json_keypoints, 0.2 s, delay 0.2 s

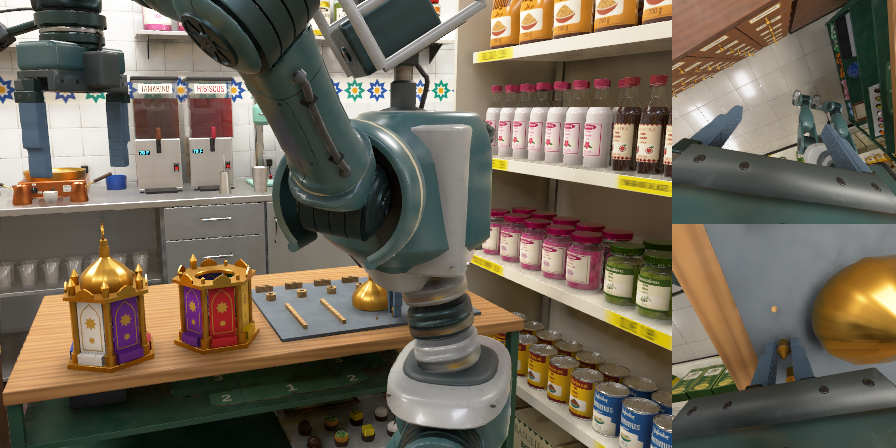R 163 -553 28, -1 0 -100, 61 -79 0, 20. L 305 359 484, 0 0 -100, 0 -100 0, 110. Base. Camera -164 897 538, 31 -93 -19, -95 -32 -1
{"right": {"points": [164.0, -552.9, 148.4, 151.2, -537.8, 28.4, 175.5, -569.0, 28.4]}, "left": {"points": [305.2, 359.3, 604.0, 305.3, 294.2, 484.0, 305.2, 424.2, 484.0]}, "base": [0.0, 0.0, 0.000]}

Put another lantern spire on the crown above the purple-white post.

{"right": {"points": [164.3, -552.6, 154.9, 157.6, -545.1, 34.9, 169.9, -560.9, 34.9]}, "base": [-0.1, -0.3, 0.000]}
